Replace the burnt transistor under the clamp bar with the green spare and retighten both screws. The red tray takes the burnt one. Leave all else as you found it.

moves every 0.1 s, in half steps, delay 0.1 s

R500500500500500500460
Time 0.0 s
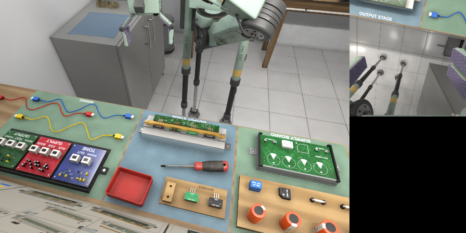C549 R482591407503599486400504507120e560568399

R509500491499508498460e510502502
R524500480498520496460e527506505
R540502467498538495460e544510509
R553508456497556493460e558516511
R557514452497568488460e562522511
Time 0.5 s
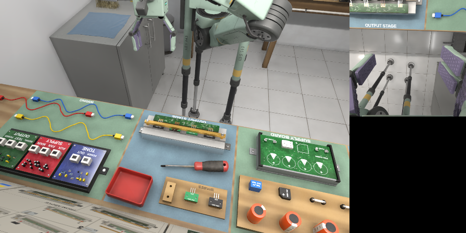C549 R487591402503599484404507526094e565570400

R558518449496574486460e557526509
R554522454495578485460e552530507
R549524458495578485460e547532507
R543524460494578483460e545526512
R542524461494580483463e552506531
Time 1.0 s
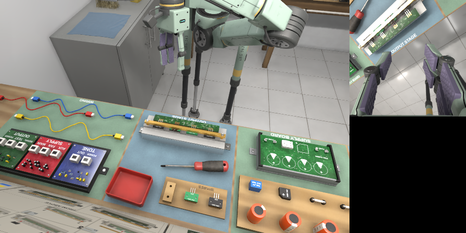C549 R502597390502598478443519580048e580577402

R540524462494578481500e551496540
R540524462495578480500e546504534
R538524463495578478500e541508527
R538526463495580478500e537520518
R534524465495578478500e536518521
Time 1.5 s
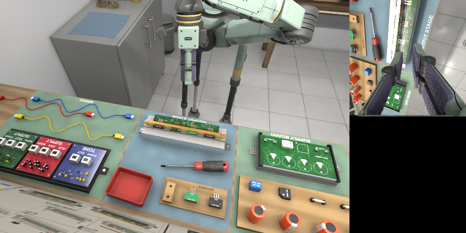C549 R512603379502596472513527595015e592579410

R536526464494578477500e532524518
R536526464493576475500e530522517
R536526464493576475500e531520521
R536526464495576474500e529526515
R538528463494576472500e529522520
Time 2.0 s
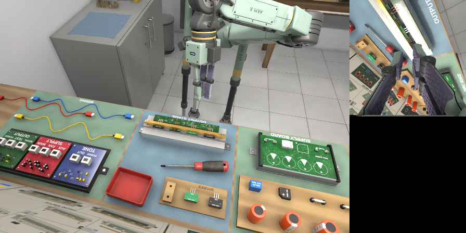C549 R521610370501594466576521562015e600585415

R539530460494576472500e529518524
R543532459493576470500e530528522
R544532456494572472500
R542534457493564475500
R539528465495550478500
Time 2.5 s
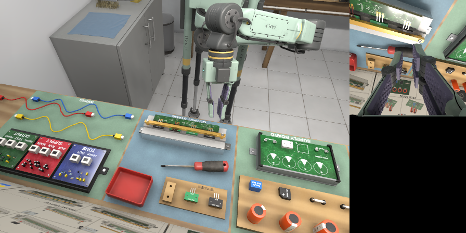C549 R532618359500592461600500500015e608593419

R530522473495534485500
R519514483498518492500
hold
R502502499499502498500
hold
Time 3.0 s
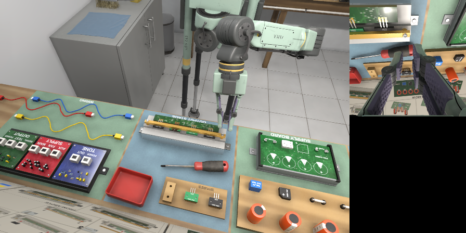C549 R537622354500591459597491478016e611599421

hold
R500504500506500499500
R499514498515500500500e489488490
R499522498524500500500e485472491
R500524496531500501500e480472485
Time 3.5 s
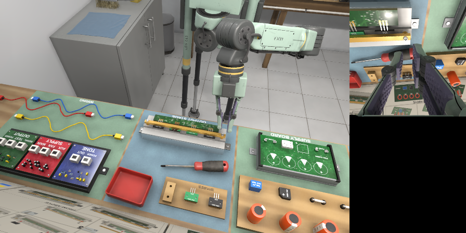C549 R537624354500594465597492477016e610598420

R500522496536500501500
R498524496535500499500
R499526498530500499500e473496470
R499526498526500499500e478486481
R501522497518500501500e485482491
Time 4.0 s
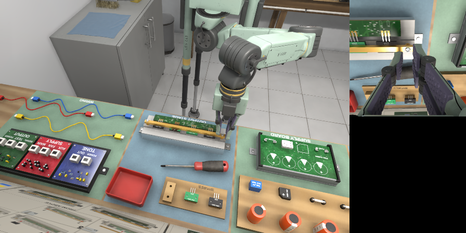C549 R537631353500600494597499476015e604594414

R501516497
R500510500
hold
hold
R500502500500500500485
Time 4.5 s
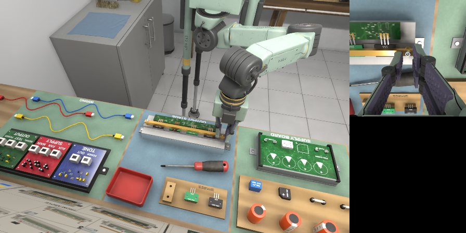C549 R537634353500600500597500476015e602592413

hold
hold
hold
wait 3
R500500500
hold
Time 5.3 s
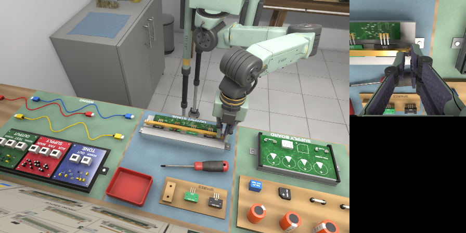C549 R537634353500600500597500476008e602592413

hold
R500500500500494500500
R502500499500478500500
R502500499500460500500
R503500501500450500500
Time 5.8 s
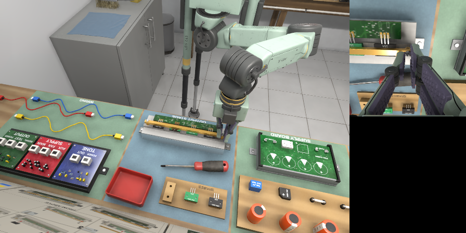C549 R537634353500600500598500482008e602592413

R503500501500452500510
R502500499500472500508
hold
hold
hold
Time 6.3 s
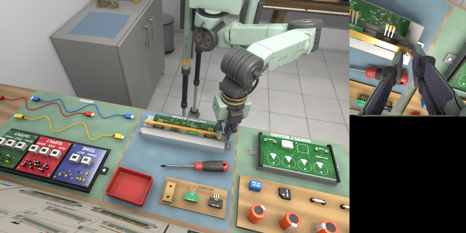C549 R538634352500600500599500512016e602590414

hold
R500488500
R496474502500504500500
R478466505500510500500
R457470511499518498500
R432480515499530498500
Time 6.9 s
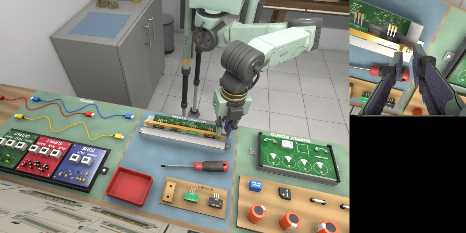C549 R536630353499600500600501509016e601588414

R414492519500540500500
R403498522500548500500
R395500526500556500500
R390500528500560500500e436500452
R392500527501562502500e430500453
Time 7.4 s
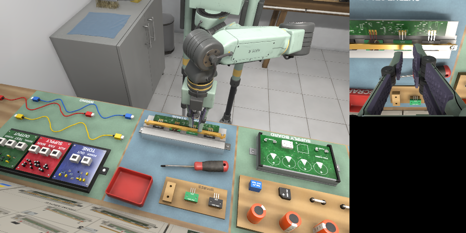C549 R514627358500600500596499471016e589587404

R392500527501560502500e427502456
R397502525501554502500
R405504523500544500500
R417506520500536500500
R439518517498524501500
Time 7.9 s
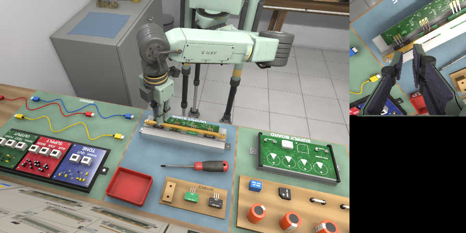C549 R487627365500600500570500428016e570587392

R463530510499514503500
R482530504501508502500
R494524501
R500514500
hold
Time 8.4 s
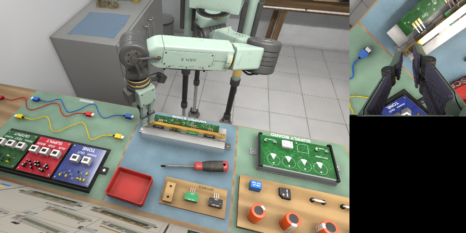C549 R477633368500600500559500420016e563591389

hold
R500500500500500500484
hold
hold
hold
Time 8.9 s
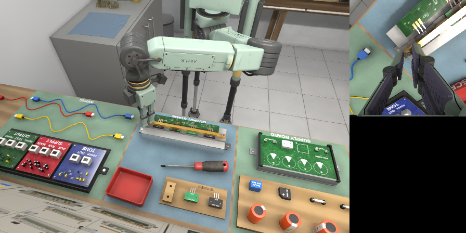C549 R477634368500600500559500420010e563591389

hold
hold
hold
hold
R500500500500492500500
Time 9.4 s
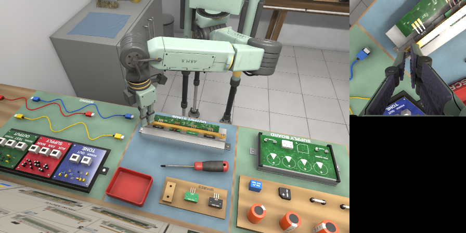C549 R477634368500600500559500420007e563591389

R502500499500454500500
R504500498500412500500
R505500498500390500500
R506500499500384500500e506460519
R506500499500384500500e507482510
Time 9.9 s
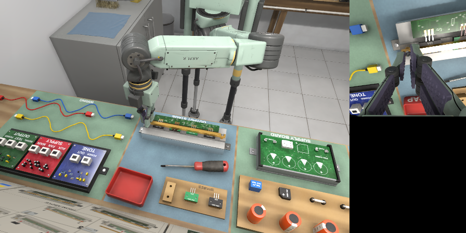C549 R478634367500600500596500471007e564587391

R507500501500388500500e504494505
R505500502500386500500e505508498
R506500504500386500500
R506500504502386499500e505500502
R504500505502386499500e503502501
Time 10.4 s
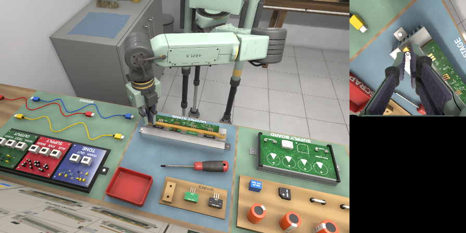C549 R479634367500600500574501568007e566584392

R505500506502386499500e504506498
R503500507500386500500e504500500
R501500506500386500500e502494504
R501500506500386500500e501500502
R499500507502386499500e498498501
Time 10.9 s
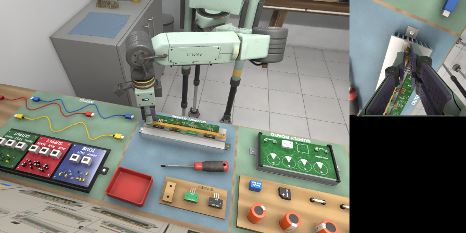C549 R480634369500600500479500598007e567584393

R498500505502386499500e498504496
R496500506500384500500e497500499
R495500504500386500500e497504497
R495500504500386500500e495500498
R495500502502384499500e496506495
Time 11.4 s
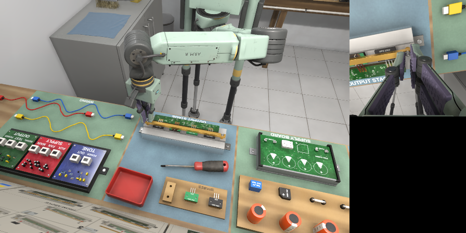C549 R479634370500600500405500532007e566584392

R494500501500384500500
R496500500500384500500e495502498
R495500498500386500500e495502498
R497500497503386501500e495510494
R496500495500384500500e495498498
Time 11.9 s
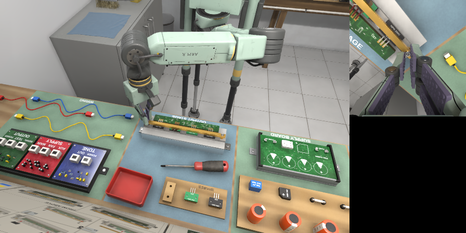C549 R477634370500600500425500434007e564584392

R498500495500392500500
R498500496500432500500
R499500498500472500500
hold
hold
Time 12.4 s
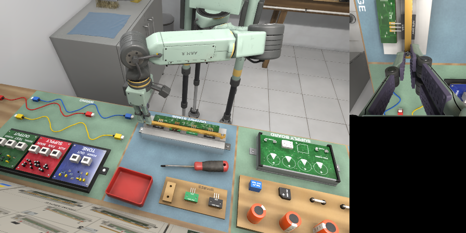C549 R477634369500600500477500403007e564581393

R501500502500516500510
R501500502500536500507
R502500504500572500500
R502500505500606500500
R504500505500622500500e503544483
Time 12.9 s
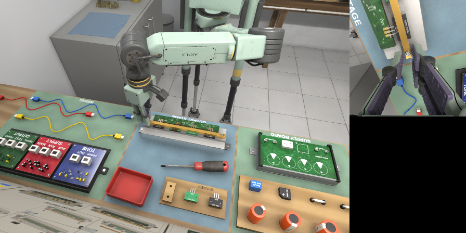C549 R477634369500600500444500417015e564584392

R506500504500624500500
R505502502500622500500
R505502502500626500500e505518496
R506500499500624500500e504506500
R508500498500622500500e504504500
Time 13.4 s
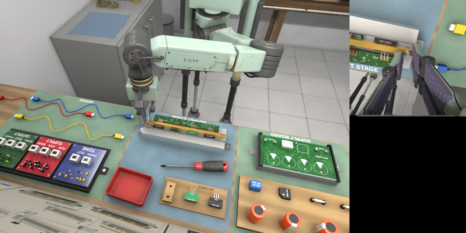C549 R479634370500600500401500515015e565593389

R506500495500622500500e505498502
R505500496500624500500e502504499
R504500494500624500500e501496502
R502502495500624500500
R501500493500624500500e501494502
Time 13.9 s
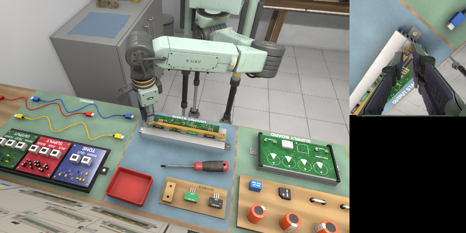C549 R480634369500600500470500595015e566593389

R499500494500626500500e498496501
R497500493500626500500e496496500
R496500495500622500500e496498500
R496500495500622500500
R494500496500622500500e495500498
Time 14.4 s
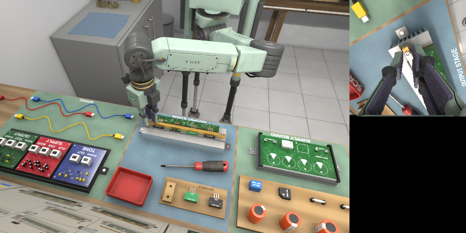C549 R480634367500600500573500569015e565593389

R494502496500624500500e495498498
R495500498500626500500e495500498
R492500502500626500500e496498500
R492500502500622500485e495502498
R495500502500608500500
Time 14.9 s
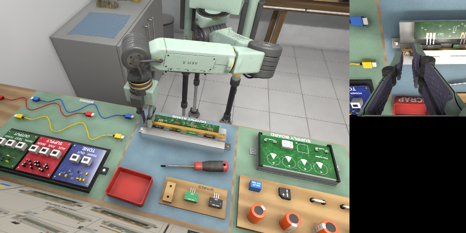C549 R478634367500600500593500464015e564593388

R496502502500582500500
R500502500500504500500
R504502498500424500500
R505502498500384500500
R508500498500374500500
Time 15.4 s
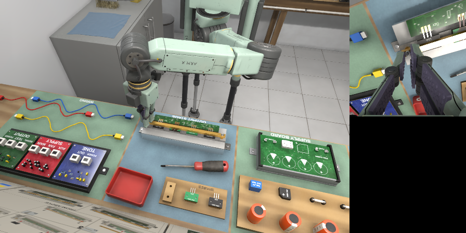C549 R478634367500600500590500457008e563594388

R508500498500376500500
R507500501500378500500
R506500504500378500500
R506500504500374500500e505478511
R504500505502376499500e502490505
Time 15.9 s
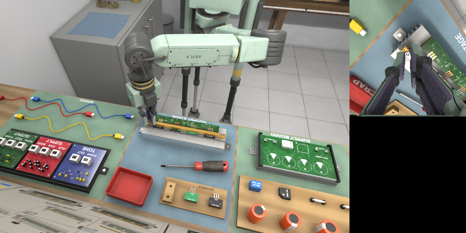C549 R479634367499600500578501563008e566585392

R505500506502378499500e502504499
R503500507500376500500e503496503
R501500506500376500500e503500501
R499500507500376500500e498496501
R498500505502378499500e497504497
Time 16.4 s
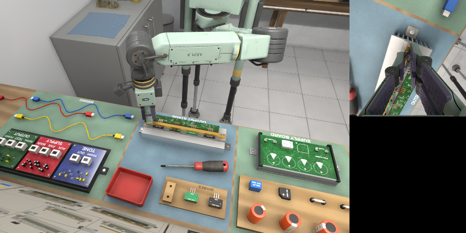C549 R480634369500600500477500597008e567584393

R496500506502378499500e497498499
R495500504500374500500e497504497
R495500504500374500500e497504497
R495500502500376500500e494504496
R494500501500376500500e495500498
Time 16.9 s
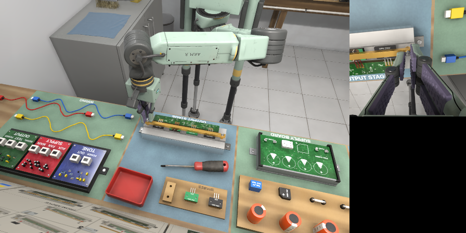C549 R479634370500600500402500522008e566584392

R493500499500378500500e494504496
R495500498500376500500e492502497
R496500495500376500500e495500498
R496500495500376500500
R498500495500384500500
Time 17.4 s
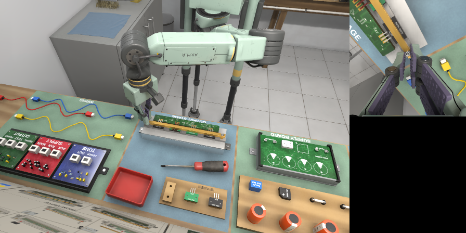C549 R477634370500600500437500422008e564585392

R498500496500424500500
hold
hold
hold
R501502502500516500510
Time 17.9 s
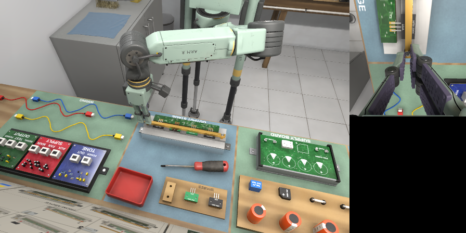C549 R477634369500600500477500403008e564580394

R501502502500536500507
R502502504500572500500e503530488
R504500505500604500500
R504500505500620500500
R506500504500622500500
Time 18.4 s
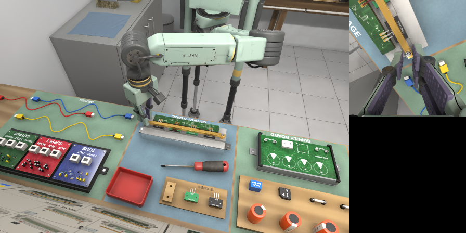C549 R478634370500600500426500432015e564585391

R505500502500622500500
R506500499500622500500
R506500499500624500500e503512497
R506500499500624500500
R505500498500624500500e505498502
